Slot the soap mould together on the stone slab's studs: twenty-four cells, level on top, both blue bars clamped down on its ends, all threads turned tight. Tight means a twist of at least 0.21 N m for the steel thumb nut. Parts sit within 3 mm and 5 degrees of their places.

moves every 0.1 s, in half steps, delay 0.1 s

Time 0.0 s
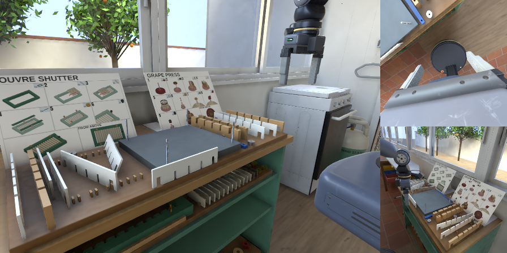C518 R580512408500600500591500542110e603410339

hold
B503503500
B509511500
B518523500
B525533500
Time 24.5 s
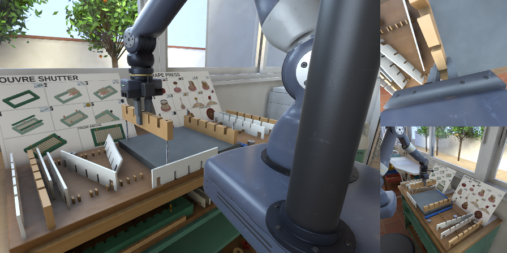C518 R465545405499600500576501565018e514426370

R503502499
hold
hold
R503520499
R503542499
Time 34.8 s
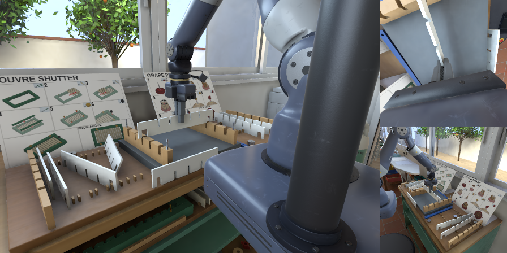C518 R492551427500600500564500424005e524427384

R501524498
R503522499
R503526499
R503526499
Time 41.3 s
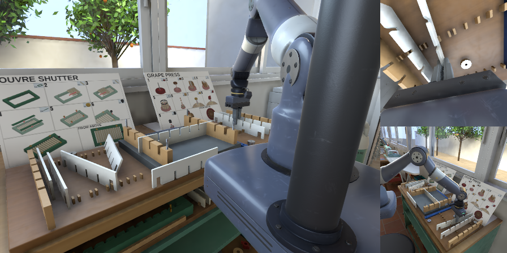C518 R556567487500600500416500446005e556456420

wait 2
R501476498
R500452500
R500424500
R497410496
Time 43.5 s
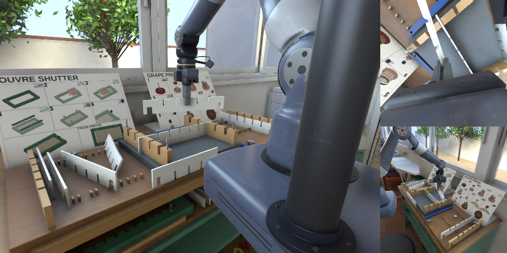C518 R493538443500600500547500412005e527427385

R455538464500468500500
R483542485500486500500
R496526496
R501508498
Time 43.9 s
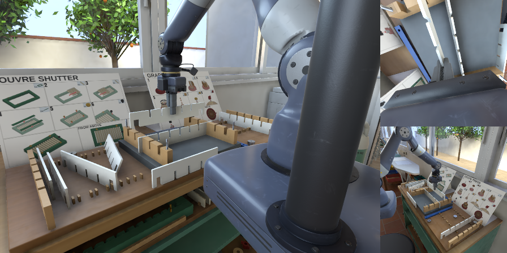C518 R484546436500600500565500424005e522430386

R503498499
hold
hold
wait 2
R504498500
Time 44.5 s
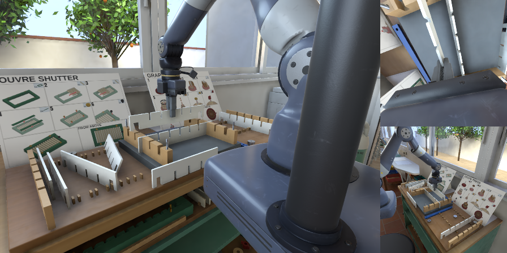C518 R484546436500600500564500423005e522430386

hold
hold
hold
R502516501
R502534501
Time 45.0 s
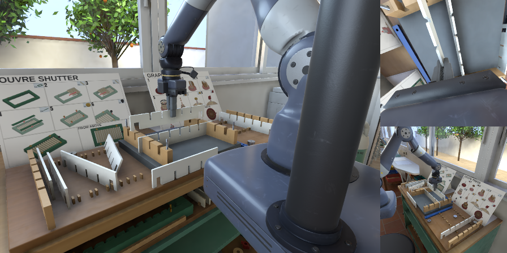C518 R485546436500600500564500423005e522430386

R502536501
R503530499
R503524499
R503524499
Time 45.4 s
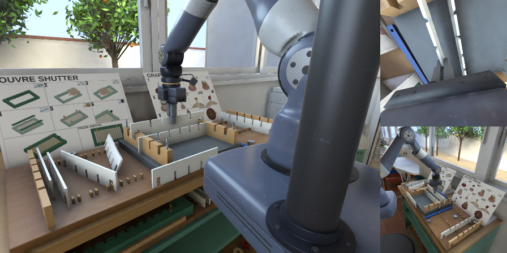C518 R485553437500600500564500423005e520433390

R503524499
R503526499500500500500
R501522498
R500514500
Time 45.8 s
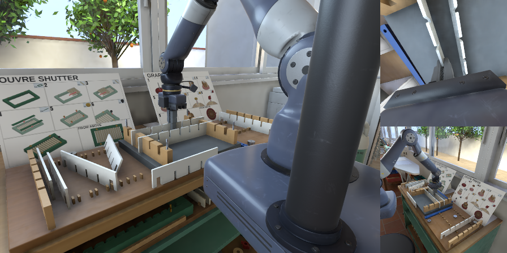C518 R485560437500600500564500424005e517437393

R503506499
hold
hold
R500498500
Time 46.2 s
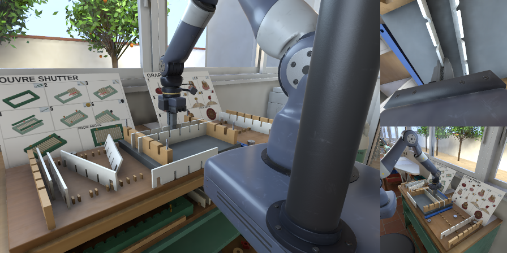C518 R485561437500600500564500424005e517437393

hold
hold
R503498499
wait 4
R501498498500500500510
hold
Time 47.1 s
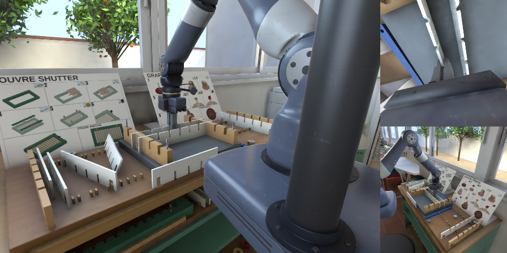C518 R485561437500600500564500423005e517437393

hold
hold
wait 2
R502496501
R503486499
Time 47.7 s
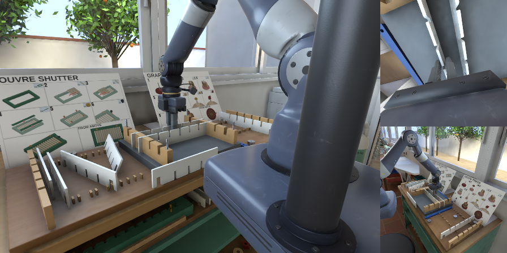C518 R485561437500600500564500423015e517437393

R503472499
R503454499
R509444504500504500500
R538456523500518500500
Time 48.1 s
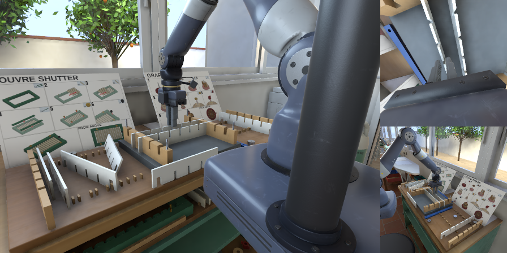C518 R485552437500600500563500423015e521432389

R566474542500534500500
R581490554500544500500
R588496557500548500500
R586500556500546500500
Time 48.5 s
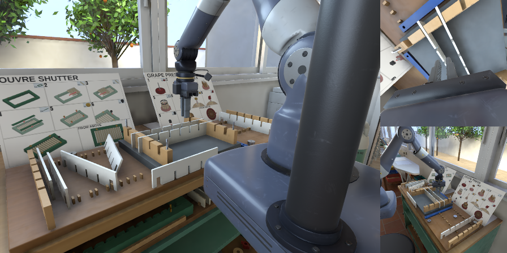C518 R499549446500600500542500409015e527431392

R588500557500546500500
R587498559500546500500
R586498556501546498500
R586500556501546498500
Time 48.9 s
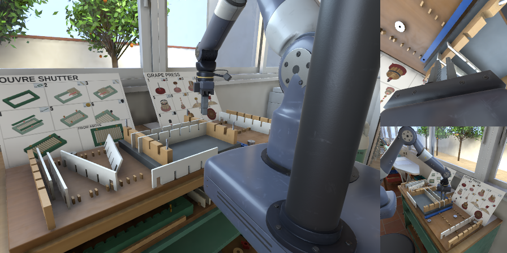C518 R521549461500600500503500400015e539434400

R586500556500546500500
R586500556500546500500
R585498558503546499500
R587498559503548499500
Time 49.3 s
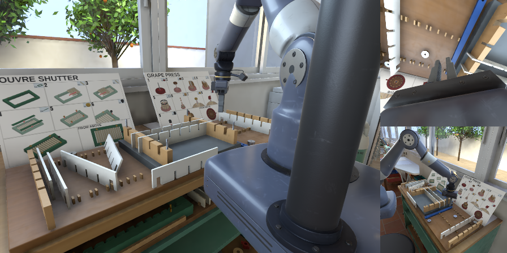C518 R540549474499600500468500405015e548438407

R588498557501546498500
R585500558501546498500
R583504557500546500500
R577518552500542500500
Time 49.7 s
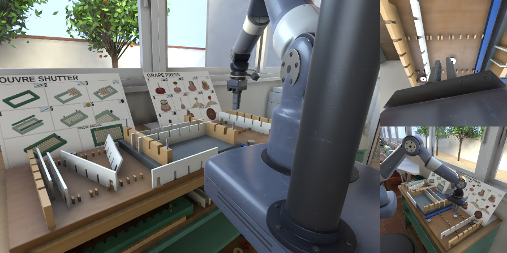C518 R559549486499600500437499423015e557446414

R563532540501534498500
R539540524501520498500
R515536510503508499500
R504522502
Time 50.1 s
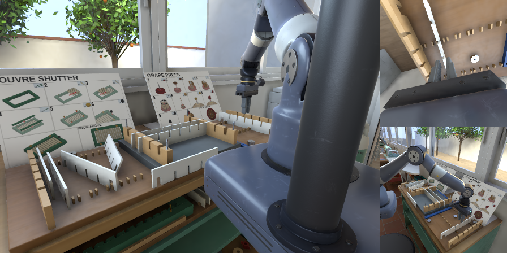C518 R568557493500600500424500435015e562455420

hold
hold
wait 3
R499498497
hold
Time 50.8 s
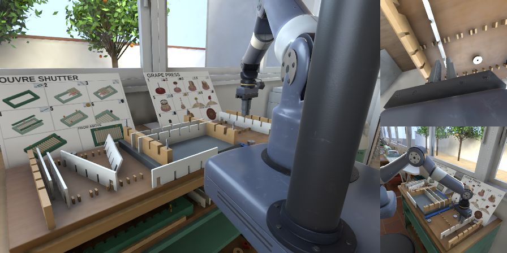C518 R568558493500600500424500435015e562455420

R499498497
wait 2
R502516496
R502534496
R502542496
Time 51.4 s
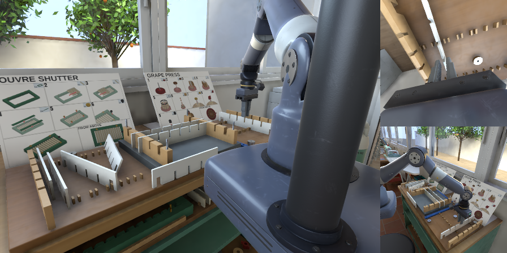C518 R568560492500600500424500435015e562456420

R499538497
R499522497
hold
R501498498
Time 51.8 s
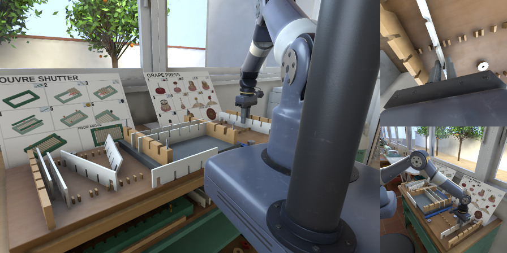C518 R568567492500600500424500435015e562460422

R501498498500500500485
hold
hold
hold
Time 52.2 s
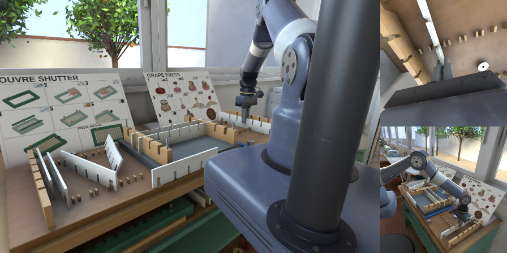C518 R568567492500600500424500434005e562460423

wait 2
R501486498
R501474498
R501460498
R499448497
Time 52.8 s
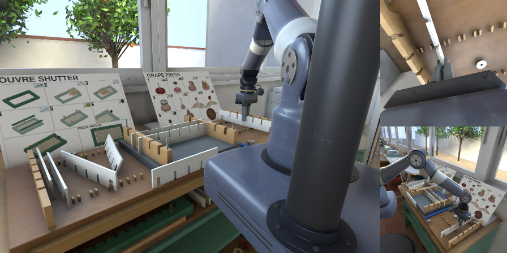C518 R568562492500600500424500435005e562457421

R499422497500498500500
R495404493500496500500
R479402474500486500500
R461418454499474502500
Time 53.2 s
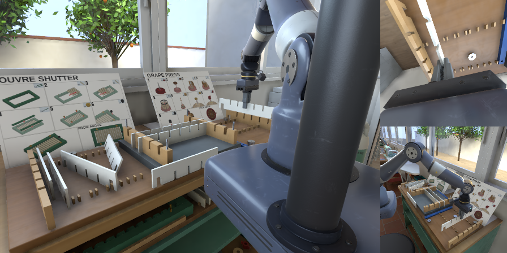C518 R567546491500600501426501432005e561450417

R444450437499464502500
R432476426500456500500
R430492421498452499500
R429496418498452499500
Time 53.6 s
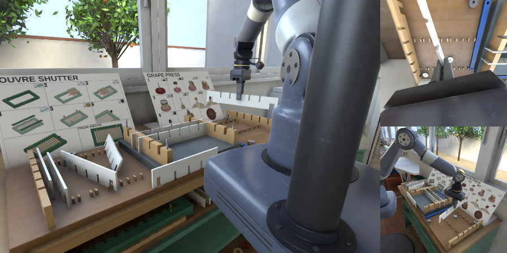C518 R554537477500600501449501414005e556436405

R429498418499454502500
R427498417499452502500
R430498421500452500500
R428498420500452500500
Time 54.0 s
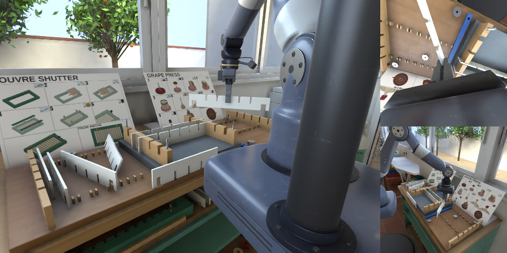C518 R536537458500600501488501401005e547426392

R428498420499454502500
R430498421499452502500
R430498421497452501500
R428500420498452499500
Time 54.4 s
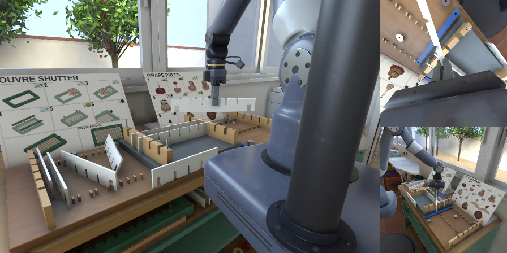C518 R522537443500600500520501402005e543422384

R430500421500454500500
R432500421499454502500
R436514426499456502500
R445528439499462502500
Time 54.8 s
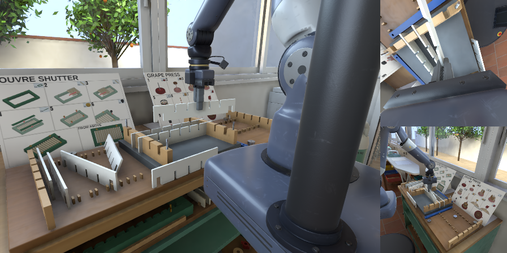C518 R506538425500600500552500415005e537418375

R464538460499476502500
R486540484499490502500
R497526496
hold
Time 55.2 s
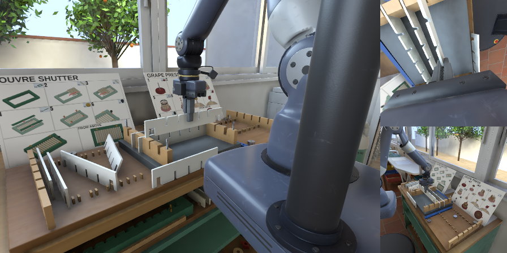C518 R500546418500600500565500424005e531420375

hold
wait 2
R502500501
R504500502
hold
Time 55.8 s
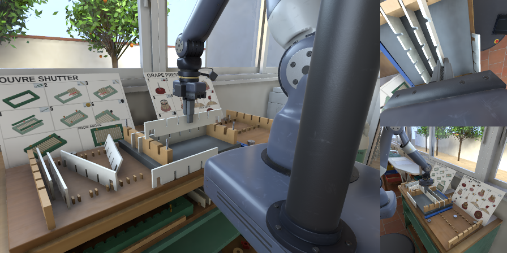C518 R500546418499600500565500424005e531421376

hold
hold
R501516498
R501534498
R500536500
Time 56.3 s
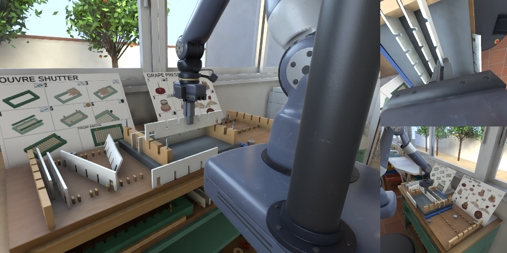C518 R500549418499600500565500424005e530421377

R502528501
R503524499
R503524499
R501524498
